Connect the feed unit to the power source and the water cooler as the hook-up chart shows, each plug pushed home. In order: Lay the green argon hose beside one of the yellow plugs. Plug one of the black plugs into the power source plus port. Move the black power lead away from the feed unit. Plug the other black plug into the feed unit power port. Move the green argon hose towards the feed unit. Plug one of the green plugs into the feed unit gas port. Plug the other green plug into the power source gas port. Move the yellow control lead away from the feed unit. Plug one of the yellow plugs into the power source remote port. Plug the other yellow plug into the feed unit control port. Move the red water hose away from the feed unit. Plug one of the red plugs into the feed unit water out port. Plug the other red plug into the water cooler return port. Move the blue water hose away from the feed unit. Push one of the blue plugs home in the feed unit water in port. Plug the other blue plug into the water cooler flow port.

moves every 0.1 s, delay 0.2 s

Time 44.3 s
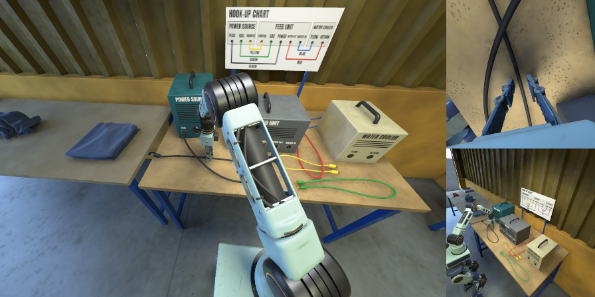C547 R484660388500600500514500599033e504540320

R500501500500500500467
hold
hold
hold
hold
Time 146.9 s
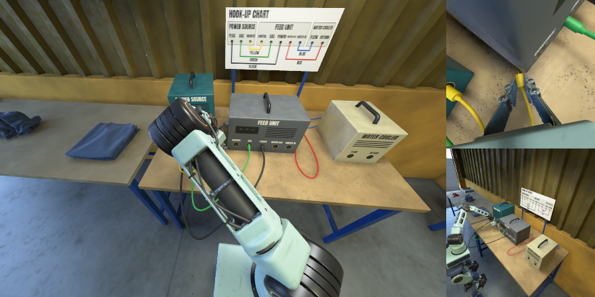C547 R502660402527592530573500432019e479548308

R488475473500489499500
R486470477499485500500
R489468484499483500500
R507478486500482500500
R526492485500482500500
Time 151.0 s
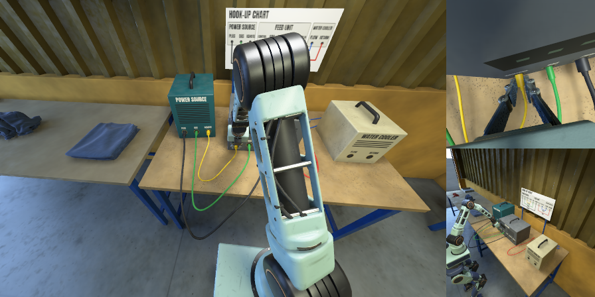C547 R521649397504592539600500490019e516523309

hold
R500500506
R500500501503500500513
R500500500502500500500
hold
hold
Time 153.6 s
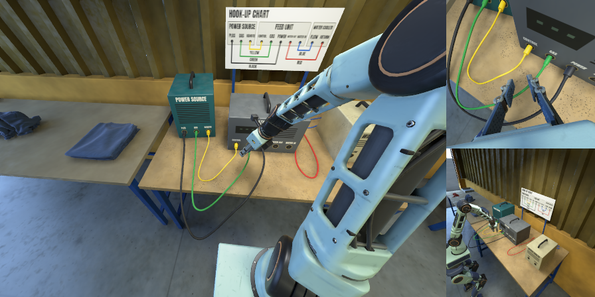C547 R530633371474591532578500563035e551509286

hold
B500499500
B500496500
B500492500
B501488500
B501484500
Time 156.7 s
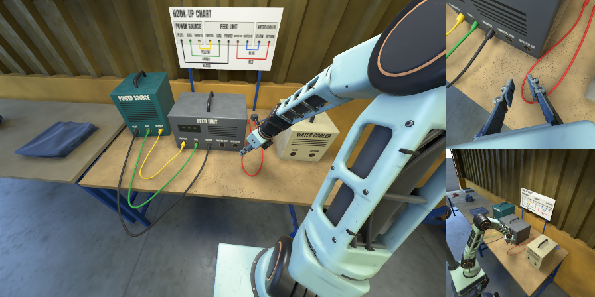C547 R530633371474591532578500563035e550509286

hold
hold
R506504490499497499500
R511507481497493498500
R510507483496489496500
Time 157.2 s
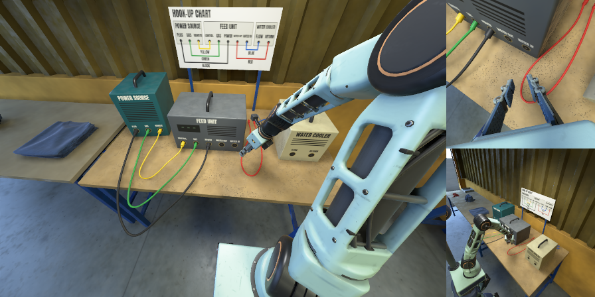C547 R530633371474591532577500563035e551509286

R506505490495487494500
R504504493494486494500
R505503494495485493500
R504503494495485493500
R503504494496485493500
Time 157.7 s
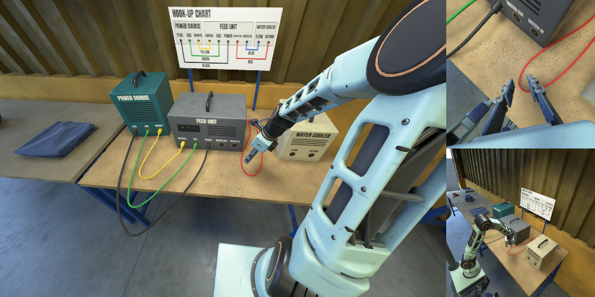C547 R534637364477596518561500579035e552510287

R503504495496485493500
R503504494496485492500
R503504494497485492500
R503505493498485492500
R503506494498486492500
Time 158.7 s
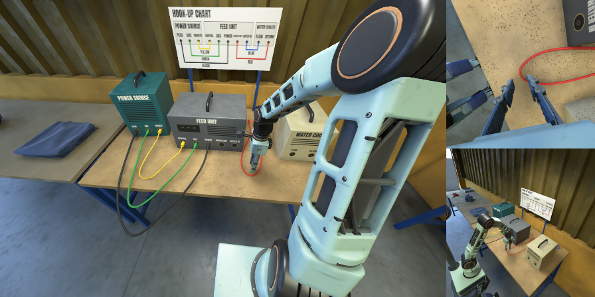C547 R537644357499600500513500599035e547512295

R499500500
hold
R500502500
R500512498500498500500
R499523496500497500500
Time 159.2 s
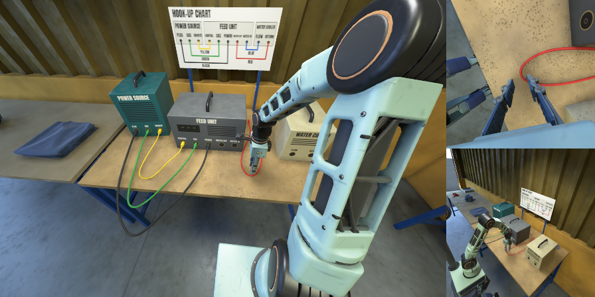C547 R538646357500600500511500599035e547513296

R499528498500498501500
R499526499
R500521500
R500515500
R500507500
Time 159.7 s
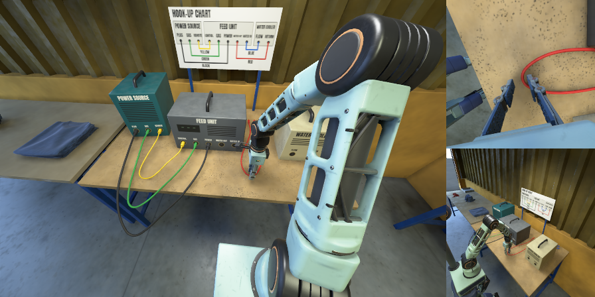C547 R537658355499600499508501600035e548518303

hold
R500500500
R500500500500500500465
hold
hold
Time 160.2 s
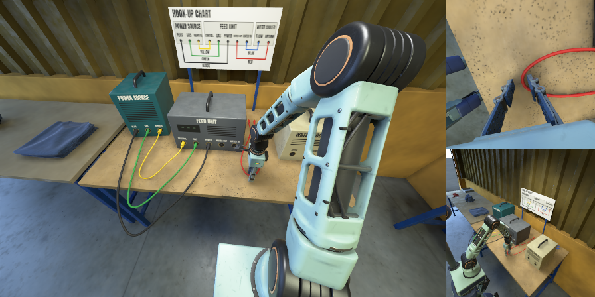C547 R537661356500600500508500600035e548520306

hold
hold
hold
hold
hold
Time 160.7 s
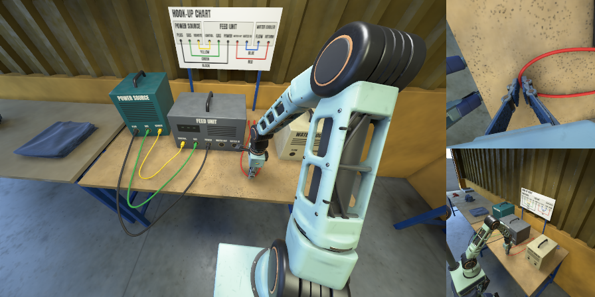C547 R537661356500600500508500600009e548520306

R500489500
R500476500
R502465501
R503459502
R504455503
R506453504
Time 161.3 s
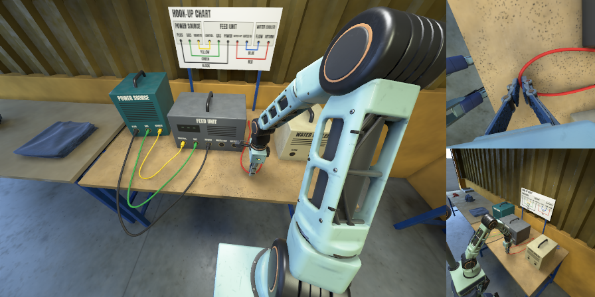C547 R538649356500600500508500600009e548513296

R507453505
R508454505
R508454505500502499500
R508453505501504500500
R508454505502505500500
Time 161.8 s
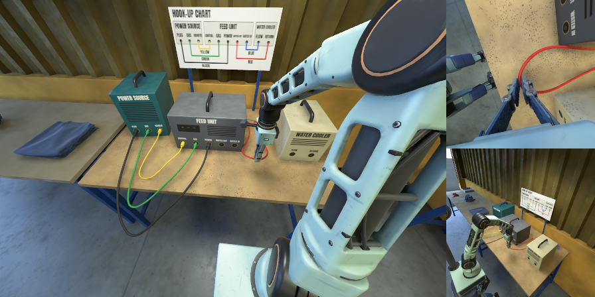C547 R541626358499600500508500600008e546508285

R509455505502506500500
R509454505502507500500
R509454504502507500500
R509454504503507500500
R509454504503508500500
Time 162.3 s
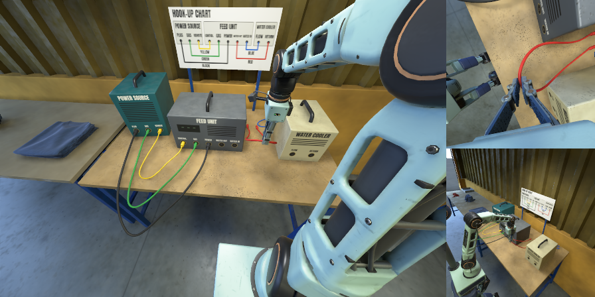C547 R545601360500600504518496598008e542504274

R510454504502508500500
R510454503502507500500
R510454503503507500500
R509454503503507499500
R509455503502507499500
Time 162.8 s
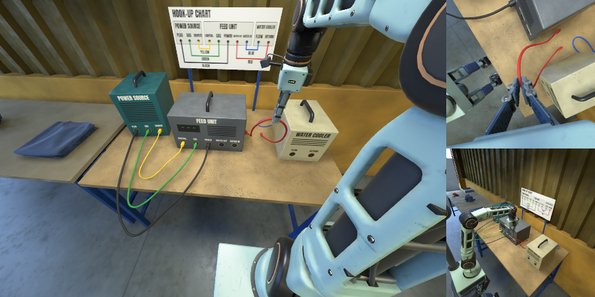C547 R550575362500600509532491594007e540503268

R509456504501506500500
R508460503501505500500
R507466503501504500500
R506473502
R505479502
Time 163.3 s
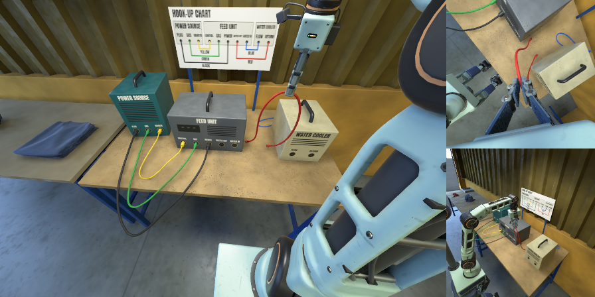C547 R555551363502599513543487590007e541503270

R503489501
hold
hold
R499499500
hold
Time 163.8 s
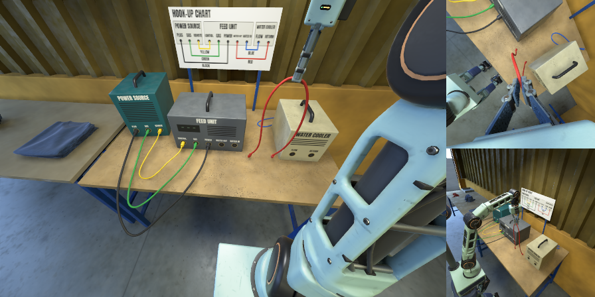C547 R557542364503599513544487589007e543504274

R500500500
hold
hold
hold
hold
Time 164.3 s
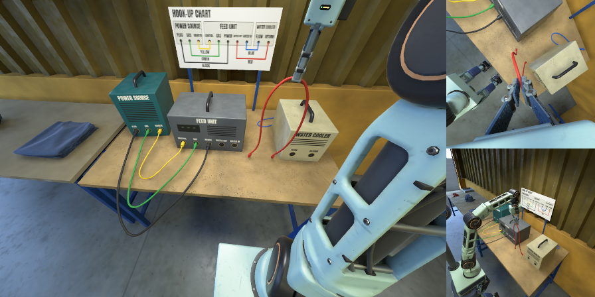C547 R557542364503599513544487589007e543504274

R508493497500501500500
R518488494500503500500
R525492492499509500500
R525502493497515500500
R514512495497517501500
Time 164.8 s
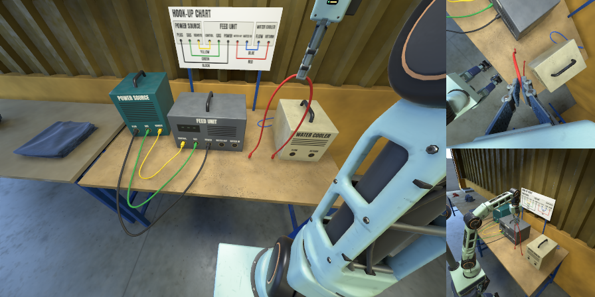C547 R561539362503599513546487588007e544504274

R503519497497518501500
R494520497497519501500
R489520498497518501500
R487519498497518502500
R486518498497518502500
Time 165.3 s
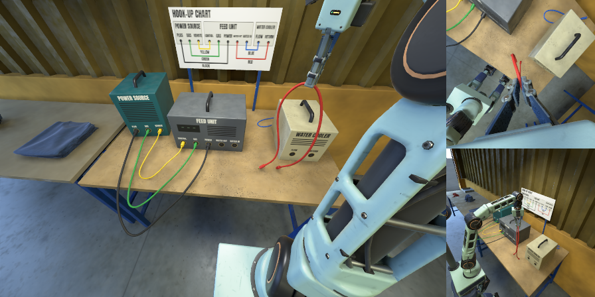C547 R567545360504600507571492570007e544504274

R484518498498518502500
R482519498498517503500
R478522497499515503500
R474526496499512502500
R470528495
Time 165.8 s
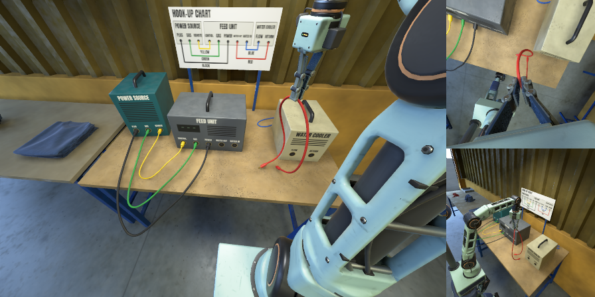C547 R558556359502600501591498542007e543504274

R467530494
R465531494500500500500
R465530493
R466529493
R466529493
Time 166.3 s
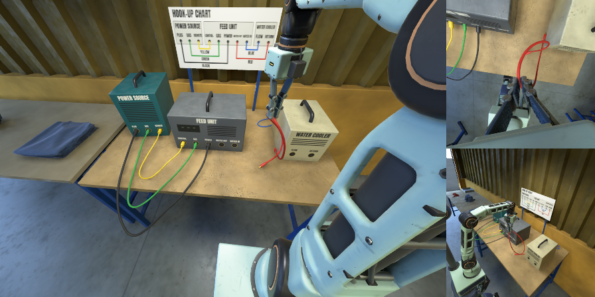C547 R542572357501600500595499532007e539503269

R465529493
R466529493
R466530493
R466530492
R466530492
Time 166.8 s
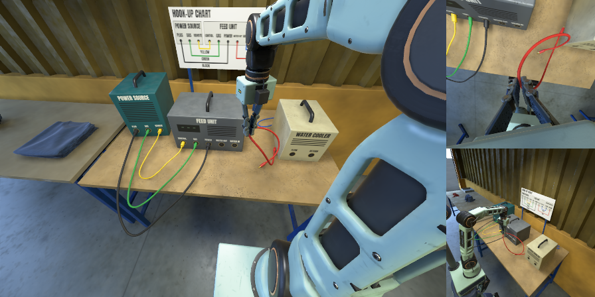C547 R523588353501600500595499532007e536503268

R466530492
R467531492
R467531492
R468531492
R468531491
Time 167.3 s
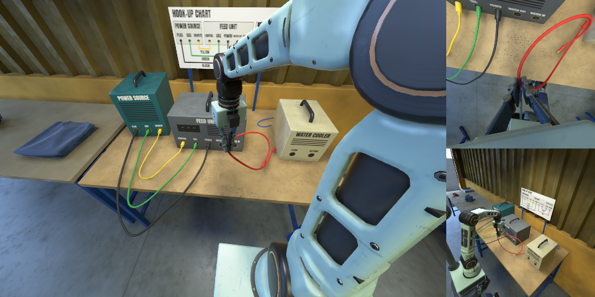C547 R504605349501600500595499532007e534504273

R468531491
R468532491e494508523
R468532492
R469532492
R469532491
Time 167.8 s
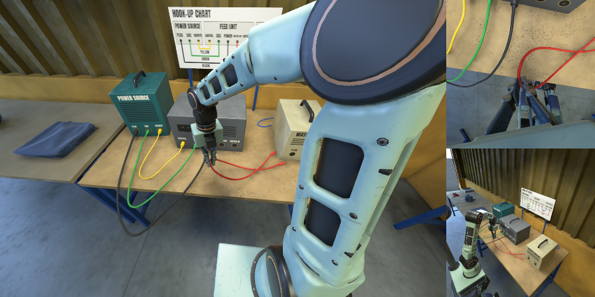C547 R487622345501600500595499532007e530507285

R470533491
R471535492
R473534492
R477530493
R481526494
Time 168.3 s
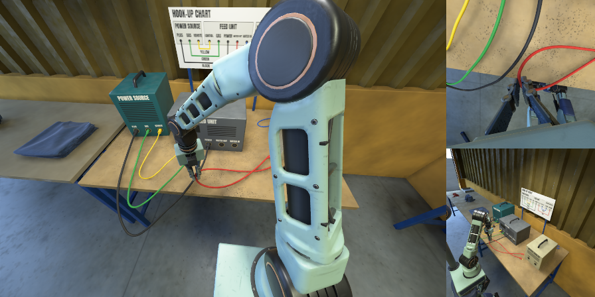C547 R470641341501600499595499532008e521515298

R485522495
R488517496
R493510498500500501500
hold
hold
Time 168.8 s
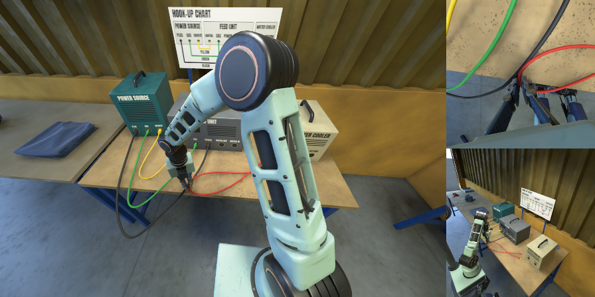C547 R460654338501600500595499531008e511522305

hold
hold
R499501499500500500522
hold
R500500500
hold
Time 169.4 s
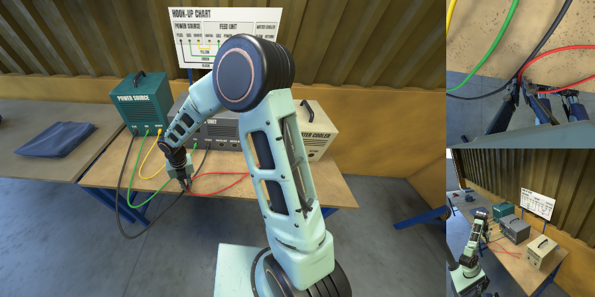C547 R459655338500600500595500531010e511522305

hold
hold
R500499500
R500492500
R500482500
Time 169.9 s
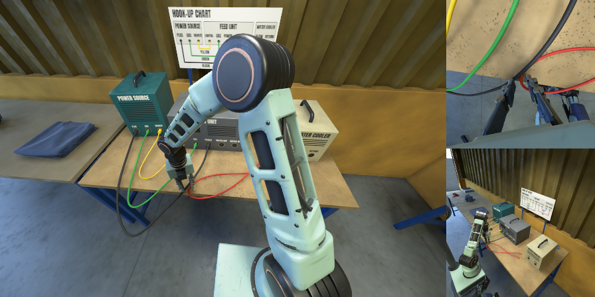C547 R459655338500600500595500531030e511522305

R500471501
R501465501500500500497
R503467501
R507474503500501500500
R519480509501505500500
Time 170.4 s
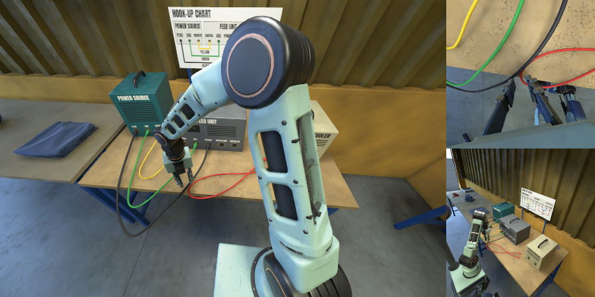C547 R460643338500600500595500531029e515517300

R532485513502509501500
R543491517504513501500
R548497520505515501500
R548501520505517500500
R547502520505518500500
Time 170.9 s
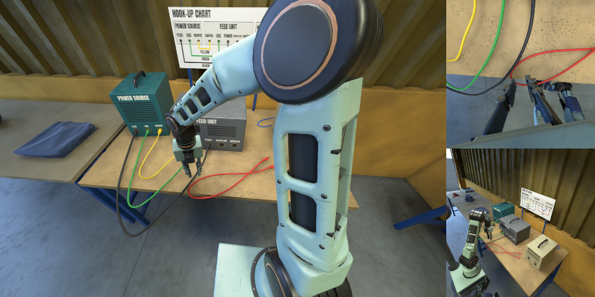C547 R473633343499600504598500519027e523511291

R544502518506517499500
R542502517506517499500
R541502517506518499500
R541502518506518498500
R540502517506517497500
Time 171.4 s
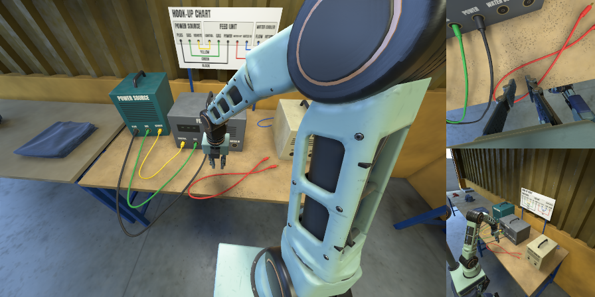C547 R498634353501599515599501487027e529507285

R540502517505517497500
R541502518505517497500
R542502519506518497500
R544502519506518497500
R547502520505517496500
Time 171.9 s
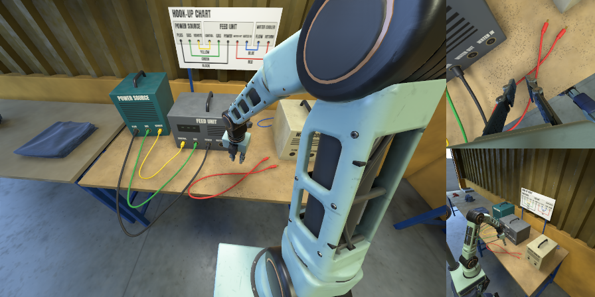C547 R521635362511597522589500455027e531507285

R549503522504516496500e505507516
R548503522504515496500e506508517
R544502519503511497500
R536501516502507498500
R522501509
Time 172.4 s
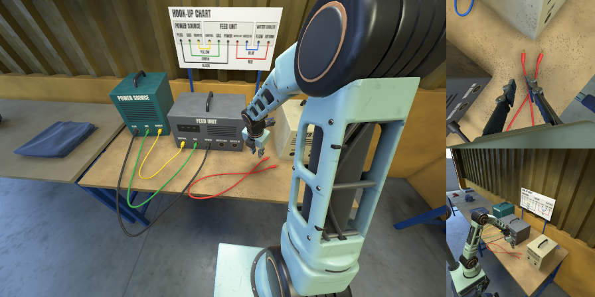C547 R546637373524594524571500429027e533510292

R508501503
hold
hold
hold
hold
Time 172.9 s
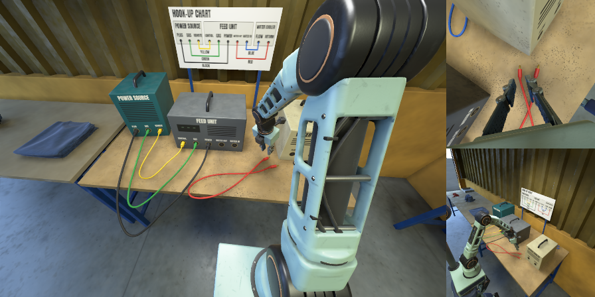C547 R557637377528593524566500425027e535512296

R503506506501502499500
R507512511501505498500
R507516512502509497500
R505517509504512496500
R503519506504511495500
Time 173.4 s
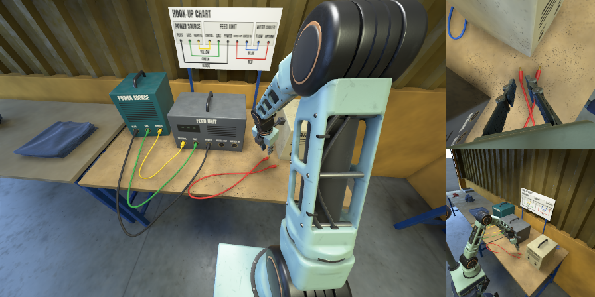C547 R558640379530592524563500423027e534514299

R501519504502509496500
R500512502501505498500
hold
R500500499
hold
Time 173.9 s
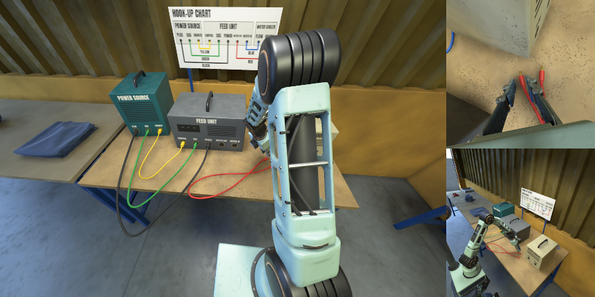C547 R560649382540589522549499413027e526521308

R500502500
R502509501500501500500
R504518501500502500500
R503521501
R501519500
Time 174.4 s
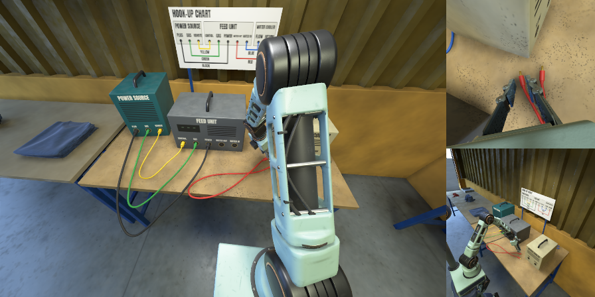C547 R560650383540589522549500413027e525522310

R500514499
R500510500500500500473
R500506500
R500503500
hold
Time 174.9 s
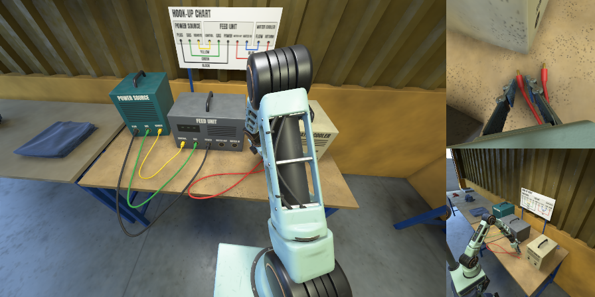C547 R561659383540589521547500412025e523528315

hold
R499490500
R498478500500499500500
R494468499500495500500
R488466498500491500500
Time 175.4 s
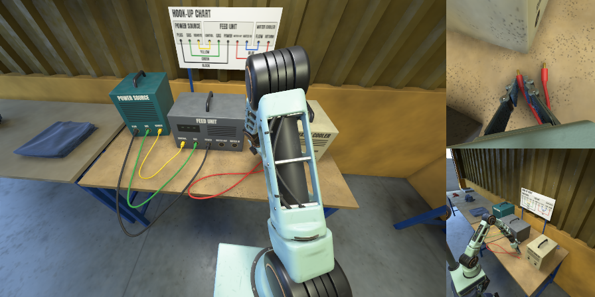C547 R561659382540589521547500412015e523527314

R476466497500487500500
R466469496500485499500
R460477495500484499500
R459485495500483500500e501488480
R459490496500482500500
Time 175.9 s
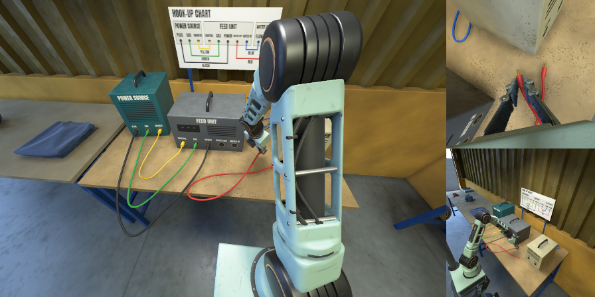C547 R551641381536589529563500422015e524516300

R460494495500482500500
R458498495500482500500
R459501495500483500500
R459502496500483500500
R459505495500483501500
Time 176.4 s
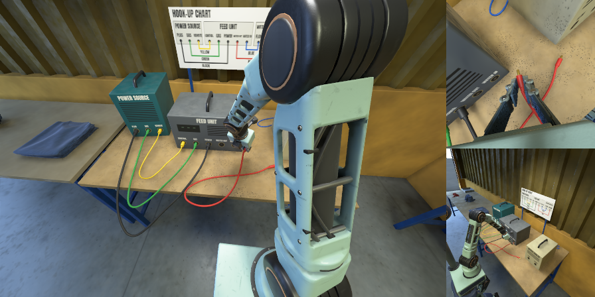C547 R528636379525588540585500448015e523511292

R457508495501483501500
R458512497501484501500
R465515504500486500500
R475516512500489500500
R486514517500492501500
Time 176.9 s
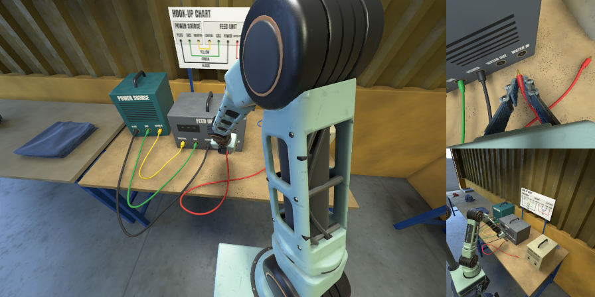C547 R505639378511587547597500477015e517512291

R495511517500495501500
R500508516
R501507513
R501503507
hold
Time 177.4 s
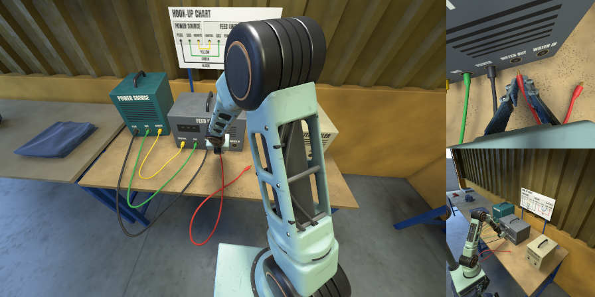C547 R499646386505588548599500490015e514517300

R500499500
hold
hold
hold
hold
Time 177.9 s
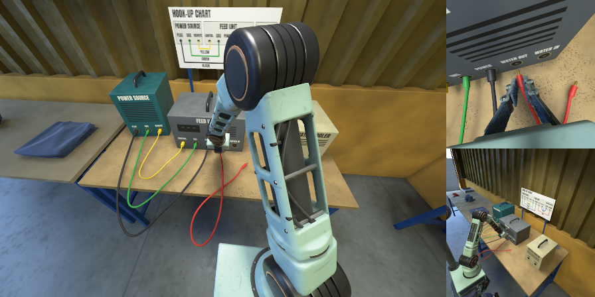C547 R499647387505587548599500490015e514518301

hold
hold
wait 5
R501500504499500500500
R501500507498500500500
R502501509498500500500
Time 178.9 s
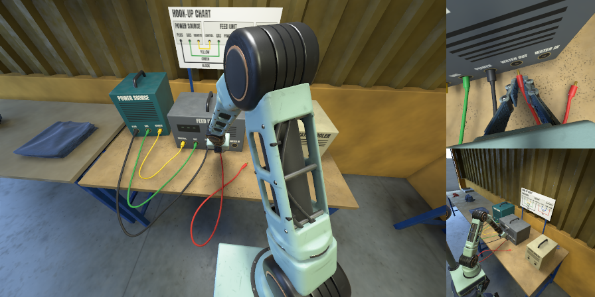C547 R499647387505587548599500490015e514518301

R501502509
R500503507
R500503505
R500501504
R500500503
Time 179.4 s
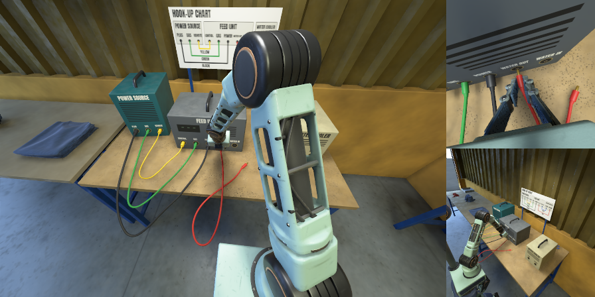C547 R499648392505589546599500489015e517520305

R500499503
R500500503
hold
hold
hold
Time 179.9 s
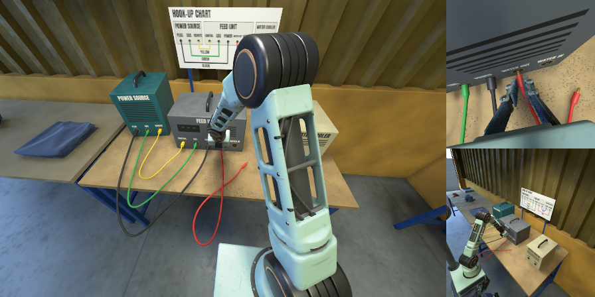C547 R500648393505588546599500490015e517521306

R501500504
R501500506
R501500508
R501500509
R501500509
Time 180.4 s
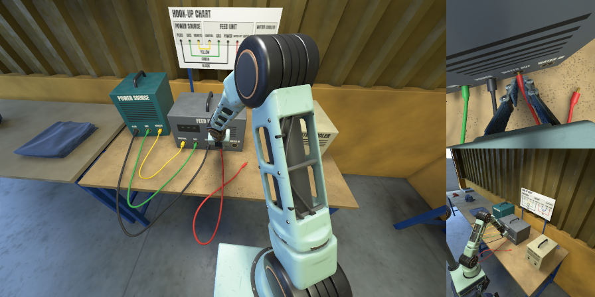C547 R500648394505589546599500490015e518521307

R501500511
R502500513
R502500514
hold
hold
